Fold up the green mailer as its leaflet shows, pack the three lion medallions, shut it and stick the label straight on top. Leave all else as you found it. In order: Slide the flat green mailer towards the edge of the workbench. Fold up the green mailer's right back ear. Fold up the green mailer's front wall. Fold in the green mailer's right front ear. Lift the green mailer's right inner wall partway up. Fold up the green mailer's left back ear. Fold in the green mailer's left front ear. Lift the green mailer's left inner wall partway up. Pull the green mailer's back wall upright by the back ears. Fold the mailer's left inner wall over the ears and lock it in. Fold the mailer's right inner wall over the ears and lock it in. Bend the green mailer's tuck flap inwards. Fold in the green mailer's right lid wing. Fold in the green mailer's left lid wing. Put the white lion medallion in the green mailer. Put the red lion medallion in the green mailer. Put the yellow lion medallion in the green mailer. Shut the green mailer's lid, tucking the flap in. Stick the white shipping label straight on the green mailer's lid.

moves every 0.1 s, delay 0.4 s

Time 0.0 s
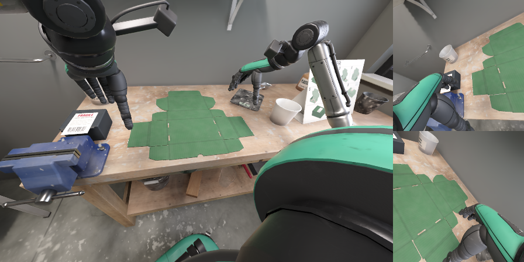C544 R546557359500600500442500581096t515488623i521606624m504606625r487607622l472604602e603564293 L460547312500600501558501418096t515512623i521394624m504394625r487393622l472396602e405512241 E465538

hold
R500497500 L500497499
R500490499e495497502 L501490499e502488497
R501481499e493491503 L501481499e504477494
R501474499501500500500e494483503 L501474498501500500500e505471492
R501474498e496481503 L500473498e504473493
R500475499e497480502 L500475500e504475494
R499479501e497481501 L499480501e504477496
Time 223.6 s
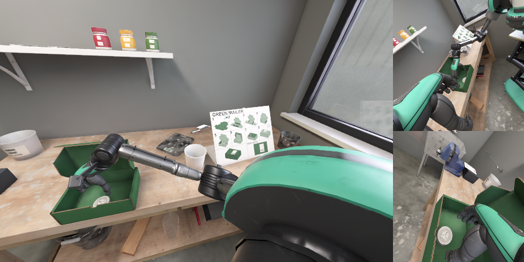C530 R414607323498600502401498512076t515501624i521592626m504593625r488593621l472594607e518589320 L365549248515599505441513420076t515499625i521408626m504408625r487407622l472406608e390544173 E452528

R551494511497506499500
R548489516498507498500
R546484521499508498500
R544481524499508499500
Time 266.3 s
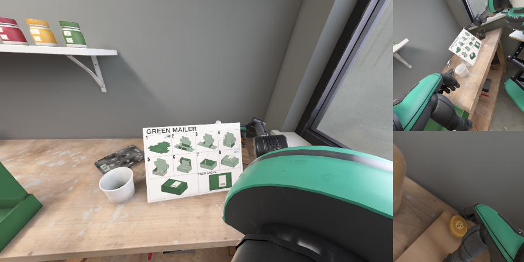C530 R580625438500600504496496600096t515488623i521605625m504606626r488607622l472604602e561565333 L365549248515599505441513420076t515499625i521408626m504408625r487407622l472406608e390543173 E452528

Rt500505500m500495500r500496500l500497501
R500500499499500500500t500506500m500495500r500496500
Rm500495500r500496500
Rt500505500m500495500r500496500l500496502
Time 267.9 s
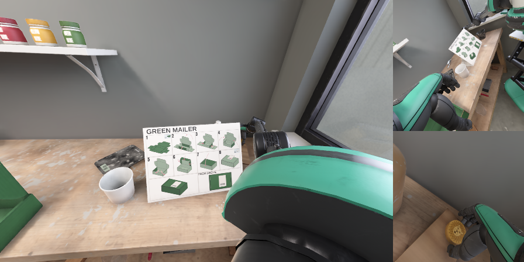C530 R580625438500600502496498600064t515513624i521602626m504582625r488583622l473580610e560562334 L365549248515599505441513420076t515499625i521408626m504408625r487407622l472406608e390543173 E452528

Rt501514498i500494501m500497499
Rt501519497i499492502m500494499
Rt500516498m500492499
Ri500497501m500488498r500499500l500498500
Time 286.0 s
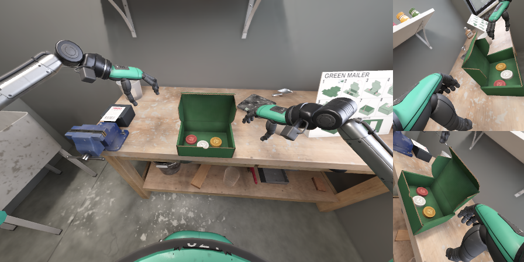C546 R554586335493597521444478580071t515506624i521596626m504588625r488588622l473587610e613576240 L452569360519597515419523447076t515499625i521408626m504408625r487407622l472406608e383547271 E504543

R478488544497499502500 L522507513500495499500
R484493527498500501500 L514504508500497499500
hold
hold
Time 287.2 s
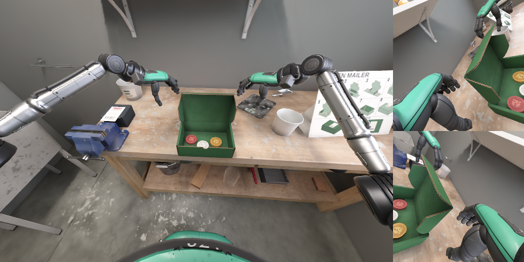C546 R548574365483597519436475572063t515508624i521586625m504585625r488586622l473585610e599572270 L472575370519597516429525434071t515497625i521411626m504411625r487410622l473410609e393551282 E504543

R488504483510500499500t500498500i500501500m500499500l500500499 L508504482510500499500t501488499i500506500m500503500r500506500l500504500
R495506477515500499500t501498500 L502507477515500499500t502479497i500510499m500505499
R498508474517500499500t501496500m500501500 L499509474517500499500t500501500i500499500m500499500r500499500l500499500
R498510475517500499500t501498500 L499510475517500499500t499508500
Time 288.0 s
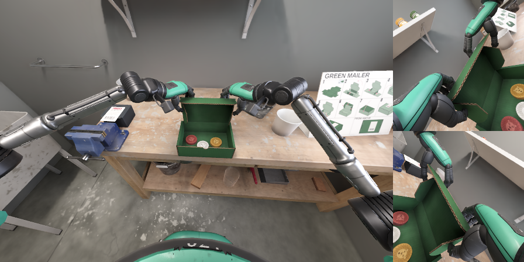C546 R531578357485592536440463571053t514513624i521581625m504581625r488582622l473584609e599581260 L488578360519592534433537436041t516478624i521423625m504422625r487422622l473420610e392555279 E504543

R501521479505500500500t500501500i501498500 L497521480505500500500r500502500
R502519483 L496519484t501493500i500503500m500501500r500504500l500504500
R502512491i500497500 L497512491t501489499i500506500m500503500
R501505498 Lt501489499i500507500
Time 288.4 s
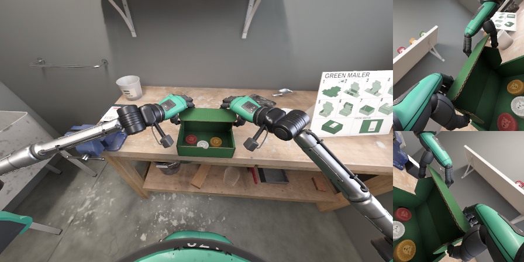C546 R530582347486581556439448560056t515511624i521583625m504582625r488582622l473584609e603586244 L488583350520581554434552446057t514490624i521417625m504418625r487418622l473417610e386561269 E504543

Ri500496500 Lt500493499i500507500m500503500r500502500l500502500
Lt500498500m500503500r500504500l500504500
Lt499501500r500505500l500505500
Ri499497500
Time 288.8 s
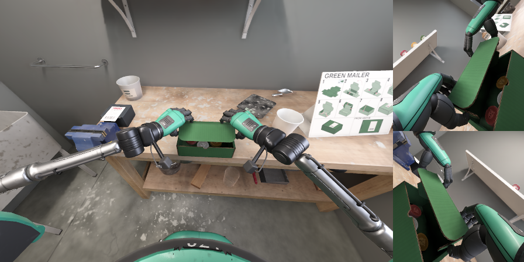C546 R530590339485577562439444556055t515512624i522583625m504582625r488582622l473584609e604588233 L487591342521578559434556449053t515486625i521416625m504419625r487421622l473419610e384565263 E504543

R500501500 Lt499502500i500503500
Lt500501500
hold
Li500502500
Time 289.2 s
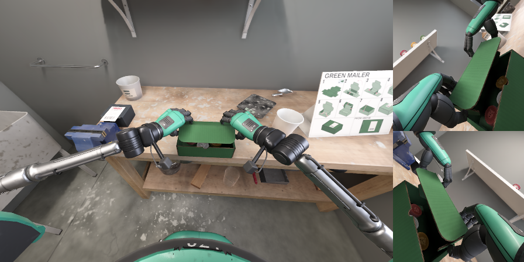C546 R530591339486578561439444557055t515512624i522581625m504582625r488582622l473584609e604588233 L487591342520578559434556449043t515479624i521419626m504423625r487424622l473423610e384565262 E504543

hold
Ri500499500 Lt500501500
L495495501497500500500
L487487504490499500500
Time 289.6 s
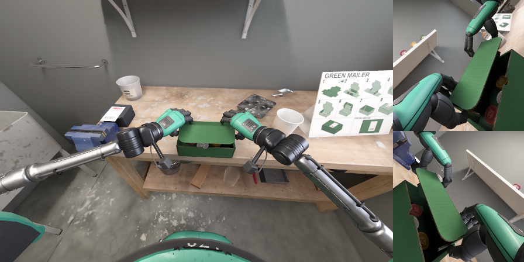C546 R530591339486578561439444557054t515512624i521580625m504582625r488582622l473584609e604588233 L487592342520578559434556449045t515482624i521420626m504424625r487427622l473425610e384565262 E504543

L485480502486497499500t500504500i500499500m500495500r500491500l500491500
Ri501499501 L490479496486493498500t500505500i500497500
L496481491488491498500e499487506
Ri501499500 L499488493493493499500
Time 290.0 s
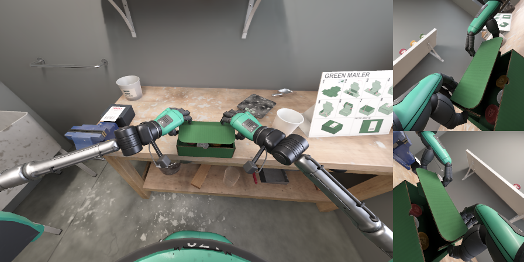C546 R530591339486578561439444557054t515512624i521581625m504582625r488582622l473584609e604588233 L485590342520580556434553447045t515483624i521421626m504424625r487427622l473425610e384563263 E504543

hold
hold
R499500501 L499494497496497499500
L500489493493493499500
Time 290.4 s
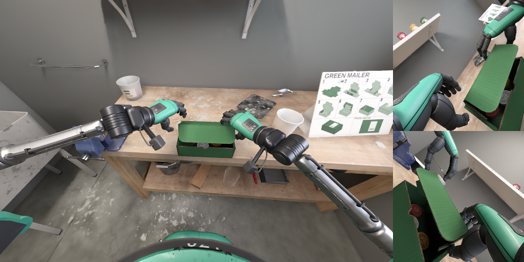C546 R530591339486578561439444557054t515512624i521581626m504582625r488582622l473584609e604588233 L481582340518589542442544432053t514487624i521419626m504419625r487419622l473417610e381555265 E504543

R499499500 L510490492491491499500
L522494493489490500500
L534500494488491501500
L542505496489491502500
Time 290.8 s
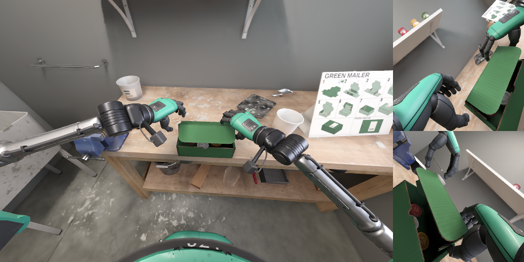C546 R530591339486578561439444557054t515512624i521581626m504582625r488582622l473584609e604588233 L481581339516591538445541427054t514487624i521419626m504419625r487418622l473417610e382554265 E504543

L544508498491492503500e552514540
Rt501501500 L542510499492493503500e550509533
L531512501492495503500
L518514502493497503500
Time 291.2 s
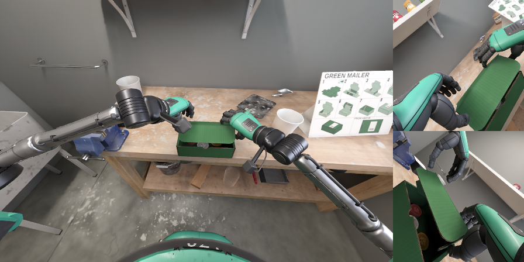C546 R530591339486578561439444557054t515512624i521581626m504582625r488582622l473584609e604588233 L489579335513596527455530416054t514487624i521419626m504419625r487418622l473417610e392559277 E504543

L507509502496499502500
hold
Ri500499500 L500500500t501499501
R500500500
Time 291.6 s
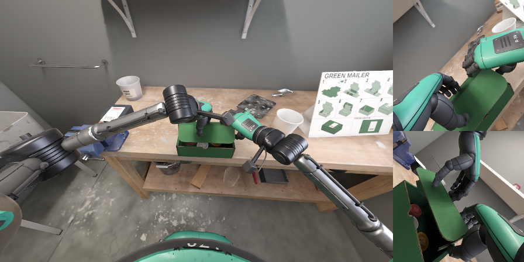C546 R530591339486578561439444557054t515512624i521581626m504582625r488582622l473584609e604588233 L506584334506599515463516408054t515487624i521419626m504419625r487418622l473417610e412564291 E504543

Ri499500499
Lt501499500i501500500
R505497505498498498500t500495500i500506500m500505500r500505500l500505500
R516492515493494496500t500488500i500512500m500511500r500511500l500509499
R517490524490490494500t500487500i500512501m500512500r500512500l500509498
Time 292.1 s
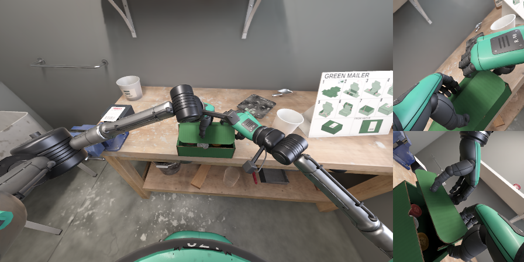C546 R530591339486578561439444557054t515512624i521580626m504582625r488582622l473584609e604588233 L508586335504599511464512407055t514488625i521419626m504419625r487418622l473417610e415565293 E504543

R508492528490488492500t500492500l500506498 Li500501499
R498495529490487491500i500503500
R492495528490486492500
R489498527490485493500
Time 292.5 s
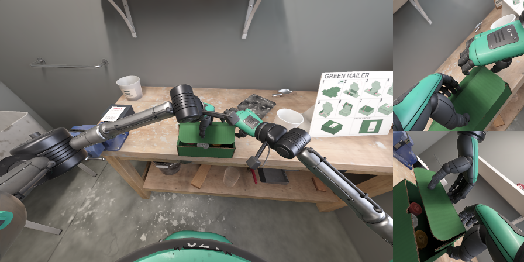C546 R531591341486580559437447556059t515510624i521584625m504584626r488585622l472588609e609583239 L508586335504599511464512407054t515488625i521418626m504419625r487418622l473417610e415565293 E504543

R487503527492484493500 Lt501499499
R485507527493484494500
R483510526494483495500 Li500501501
R482513524495483495500
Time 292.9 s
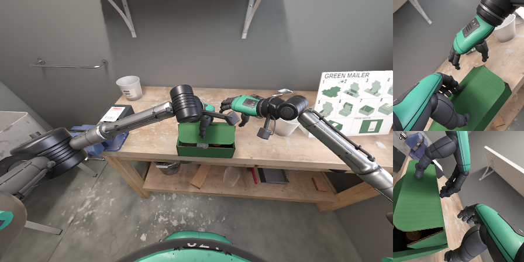C546 R534588353488590541419467549080t515499624i521594625m504594625r488595622l472596607e607574258 L508586335504599511464512407054t515488625i521419625m504419625r487418622l473417610e415565293 E504543

R483515523496484496500 Li499501501
R484520518497486497500
R486527511498490497500 Lt499500501
R488533505499493498500 Li500501500
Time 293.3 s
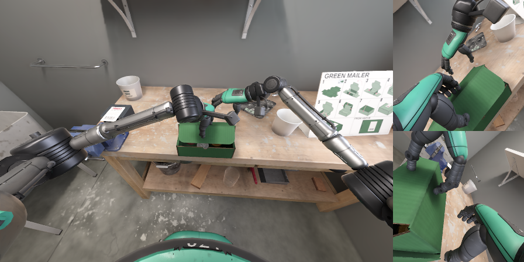C546 R528591363489595528408479533080t515499624i521594625m504594625r488595622l472596607e594570276 L508586335504599511464512407054t515487624i521418625m504419625r487418622l473417610e415565293 E504543

R489536502500495499500
R492528500501497499500 Lt499500500
R496513500
R499503500 Li500501499
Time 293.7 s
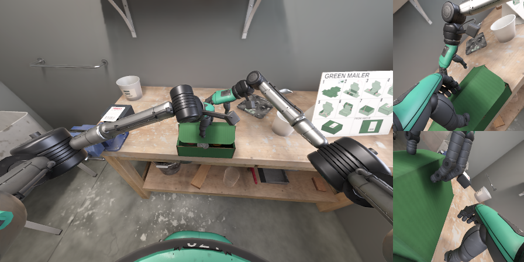C546 R520600372489597519401487510080t515499624i521594625m504594625r488595622l472596607e579566287 L508586335504599511464512407054t516487624i521419626m504419625r487418622l473417610e415565293 E504543

hold
hold
hold
R500499500
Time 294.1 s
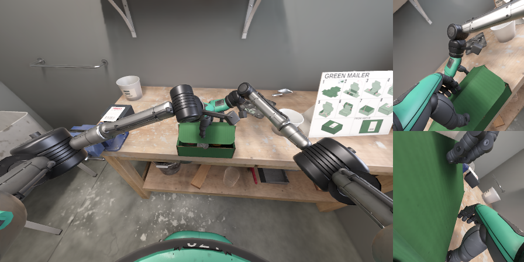C546 R517611373489598519401488505080t515499624i521594625m504594625r488595622l472596607e573569287 L508586335504599511464512407054t515488625i521419626m504419625r487418622l473417610e415565293 E504543

R500498500 Lt499501500
hold
Li501501501
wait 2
R500501496 Li500501500
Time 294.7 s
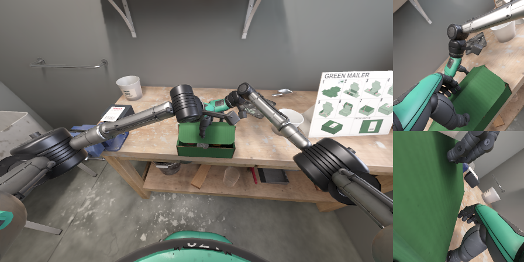C546 R517611373489598519401488505080t515499624i521594625m504594625r488595622l472596607e573569287 L508586335504599511464512407054t515488624i521419625m504419625r487418622l473417610e415565293 E504543

R500501493 L500501500500500499500
L500503502504500498500
L500506504509500497500t500499500
L500508506510500496500
R500500500 L500508507508500496500t501498500
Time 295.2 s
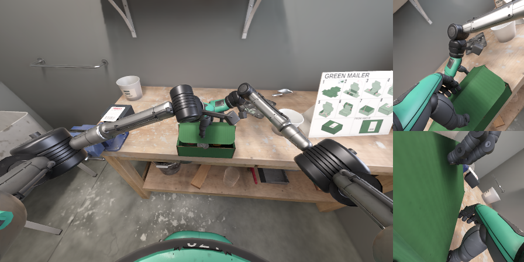C546 R517611372489598519401488505080t515499624i521594625m504594625r488595622l472596607e574569287 L508586335504599511464512407055t515488624i521419626m504419625r487418622l473417610e415565293 E504543

L500509510505500498500i500499500
L501512512t501497500
L501514510
L500514506502500499500
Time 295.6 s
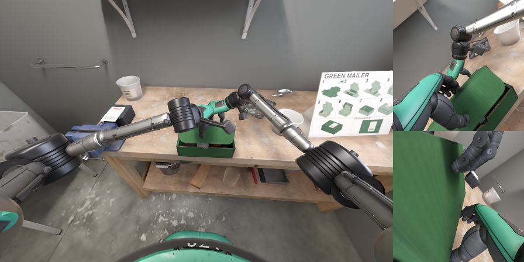C546 R517611371489598519401488505080t515499624i521594625m504594625r488595622l472596607e575570286 L508588337508597521465523409055t514489624i521420626m504419625r487418622l473417610e413567290 E504543

L499514501505500498500t500495500
L499513497507500497500
L499513495508499497500t499494500e493507491
L499512495507499498500i499501500
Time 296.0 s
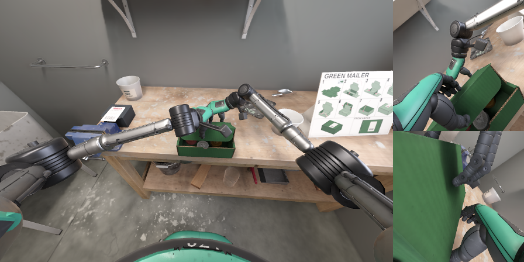C546 R517611371489598519401488505080t515499624i521594625m504594625r488595622l472596607e575570286 L509593341510596525465527410056t516490624i521419626m504419625r487418622l473417610e412569289 E504543

L499508497504500499500
hold
Li500503499
Lt500495499i500504499
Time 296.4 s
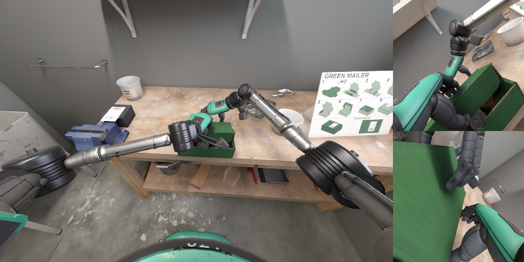C546 R517611371489598519401488505080t515499624i521594625m504594625r488595622l472596607e575570287 L509597340514593535467538413056t515489624i521417626m504419625r487418622l473417610e410572286 E504543

hold
Li500504500m500501500
Li500505500
R500501501 Lt499494500m500502500
hold
Li499506500
Lt499494500
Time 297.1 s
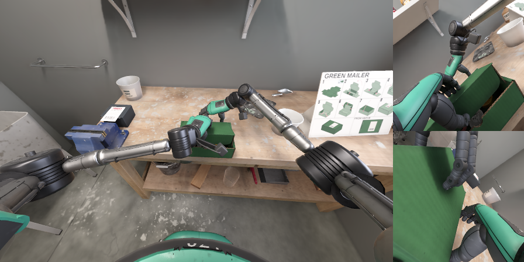C546 R517611371489598519401488505080t515499624i521594625m504594625r488595622l472596607e575570286 L508599339515592537467540414056t515488624i521417625m504418625r487418622l473417610e408573284 E504543

hold
L499502499497500501500t499501500i500500501m500495500r500494500l500494499
L499504497493500503500t499507500i500493501m500489500r500489500l500493499
L499505497489500504500t499509500i500492501m500488500l500494499
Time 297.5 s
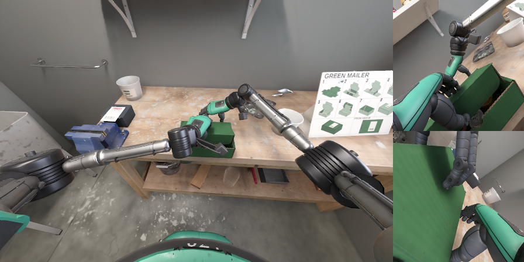C546 R517612371489598519401488505080t515499624i521594625m504594625r488595622l472596607e575570286 L508598339515592537467540414056t515488624i521417625m504418625r487418622l473417610e408573284 E504543

R500500500 L498505498487500505500t499507500i500493500m500493500
L498504498486500506500t498504500i500496500m500499500l500497499
L499505497484500507500t500502500l500497499
L500506498485500506500m500502500
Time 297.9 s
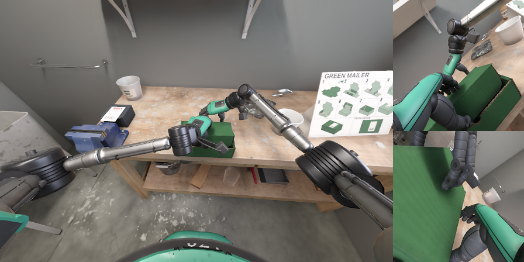C546 R517611372489598519401488505080t515499624i521594625m504594625r488595622l472596607e575570287 L508599338513594531466534412068t515494624i521412626m504410625r487410622l473410609e409573285 E504543

L500507497486500506500t501499500i500502500m500503500
L499506497486500505500m500504500
L500506498487500505500
L500505499490500504500m500505501
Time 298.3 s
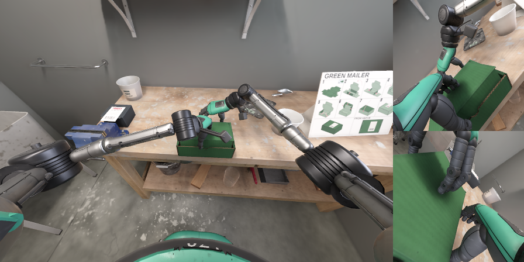C546 R517612371489598519401488505080t515499624i521594625m504594625r488595622l472596607e575570286 L508601336505599512464513407079t514500624i521405626m504405625r487407622l473406608e412570288 E504543

hold
Li500501500m500504501
hold
Lm501505501
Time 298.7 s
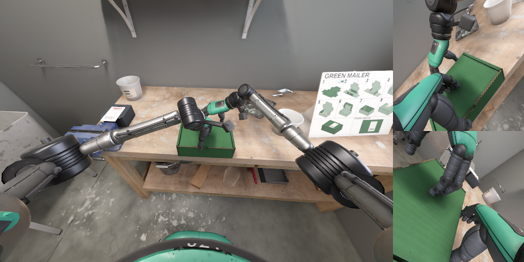C546 R517612371489598519401488505080t515499624i521594625m504594625r488595622l472596607e575570286 L507603335498600493464493407077t515499624i521407626m504406625r487407622l473406607e417569291 E504543

R502489502t500505500i500494500m500495500r500495500l500495502 L499496498t500494500i500504500m500507500r500504500l500505502
R505469506500501501500t500511500i500489500m500489500r500490500l500490503 L498483498t500489500i500509500m500512500r500510500l500510502
R506459506500501505500t500511500i500488500m500488500r500489500l500489502 L490472500t500488500i500511500m500512500r500511500l500511501e493486504
R504463502499500510500t500511500i500488500m500488500r500489500l500489500 L478470499t500489500i500511500m500512500r500511500l500511500
R502472499498501514500t500510500i500488500m500488500r500488500l500489500 L465473498t500490500i500511500m500512500r500512500l499510500
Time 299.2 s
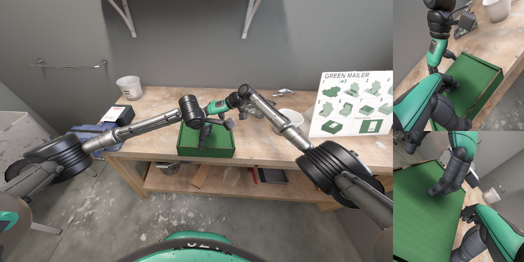C546 R517612371489598519401488505080t515499624i521594625m504594625r488595622l472596607e575570286 L507603335497600492464491407077t515499624i521408626m504407625r487407622l473406607e418569292 E504543

R500477498498502517500t500510500i500488500m500488500r500488500l500489500 L457475498t500491500i500512500m500511500r500512500l499511500
R494482493498501517500t500509500i500495500m500494500r500493500l500495500 L455473499500502500500t500491500i500506500m500505500r500506499l500504500
R484488487499500516500t500508500i500495500m500495500r500494500l500496500 L458469501501506500500t500497500i500506500m500503500r500505499l500504500
R473492481499500514500t500503499m500498499 L463464503503510500500t500497500
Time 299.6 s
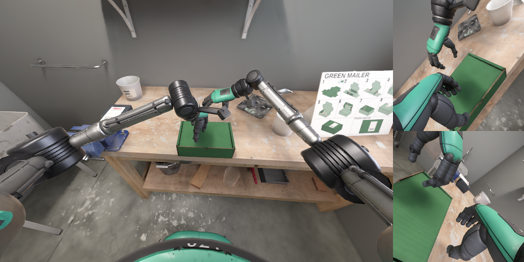C546 R518597373482597519402480506055t515511625i521581625m504582626r488583622l472583609e577566288 L502593334497600491464490407051t515486624i521420626m504422625r487419622l473419609e414564293 E504543

R464496476499500512500t500501500m500498500 L466460505504513499500r500502500
R458499472499500511500t500502500m500499500l500499500e498522485 L467458506504515499500t500492498i500505498m500503499
R456500471499500510500t500508499i500496499m500498500 L468458507505516499500t500498500i500501500m500501500
R457499471499499510500t500502500i500499500m500499500 L468458507505516499500i500499500
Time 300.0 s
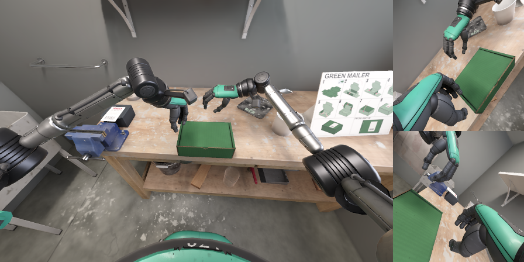C546 R515589370459590517410457508033t515522625i521571625m504571626r488571622l472573609e578571284 L484581334497600492460491409031t515476624i521430626m504431625r487430621l472428609e400558286 E504543

R457499471500499511500t500499500i500501500 L468458507505516498500
R457500471500499511500 L475467505504512499500
R457500471499499511500 L488485502
R457500471499499511500e485517486 L498497500500501500500
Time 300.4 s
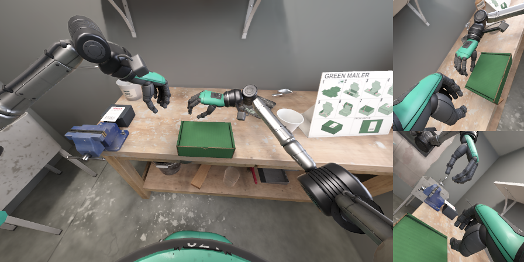C546 R497588358445582515418443509026t515526624i521567625m504568625r488569622l472571609e577580278 L469564337497600500441498419022t515471624i521435625m504434625r487432621l472430609e389551278 E504543

R458500471499500511500e490512489
R468500478499500508500e493508492
R485499489
hold
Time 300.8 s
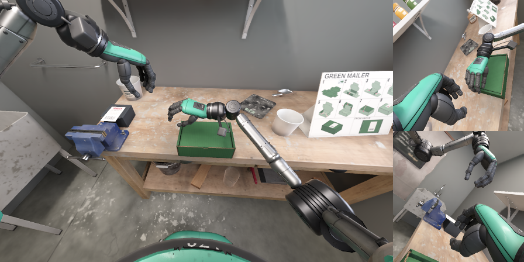C546 R478587345432572514428431508027t515526624i521568625m504568625r488569622l472571609e571589271 L459550339499600506429503430026t515474624i521433625m504433625r487432621l472430609e385546275 E504543

R500500500
hold
hold
L500500500
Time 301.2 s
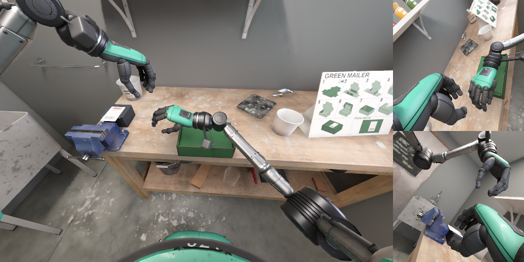C546 R464586336424564513436423509028t515525624i521568625m504568625r488569622l472571609e568593268 L459550339499600505429503430026t515474624i521433625m504433625r487432621l472430609e386546275 E504543

L500501501
hold
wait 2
B500502499
B501508497
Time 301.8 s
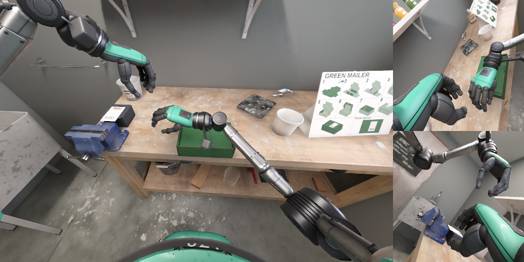C546 R464587336424564513436423509028t515525624i521568625m504568625r488569622l472571609e568593268 L459551339499600505429503430026t515474624i521433625m504433625r487432621l472430609e386546275 E504543

B503518493
B505527489
R495501501500500500500 B506535486
B508543483
B509549480
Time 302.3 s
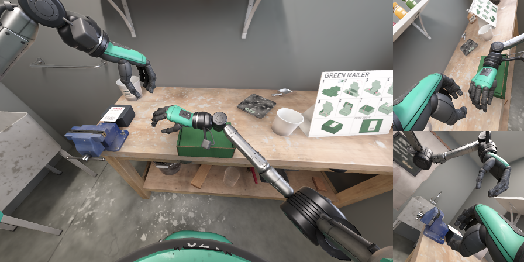C546 R464586336424564513437423509028t515525624i521568625m504568625r488569622l472571609e566593268 L459551339499600505429503430026t515474624i521433625m504433625r487432621l472430609e384546275 E504543

B510553478
B510556477
R500500501 B510558477
B510559476
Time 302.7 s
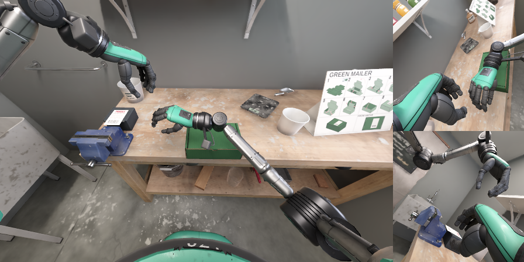C546 R464586336424564513437423509028t515525624i521568625m504568625r488569622l472571609e567593268 L459551339499600505429503430026t515474624i521433625m504433625r487432621l472430609e385546275 E504543

B511558477
B510555478
B509550480
B508545481
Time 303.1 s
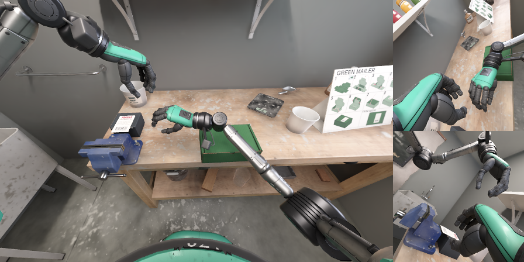C546 R464587336424564513437423509028t515525624i521568625m504568625r488569622l472571609e567593268 L459551339499600505429503430026t515474624i521433625m504433625r487432621l472430609e385546275 E504543

B507539484
B505531487
B504522491
B503513495
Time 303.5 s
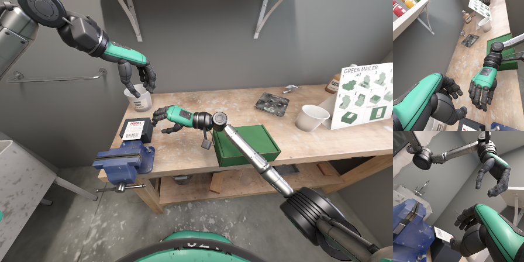C546 R464587336424564513437423509028t515525624i521568625m504568625r488569622l472571609e566593268 L459551339500600505429503430026t515474624i521433625m504433625r487432621l472430609e384546276 E504543

hold
hold
hold
hold
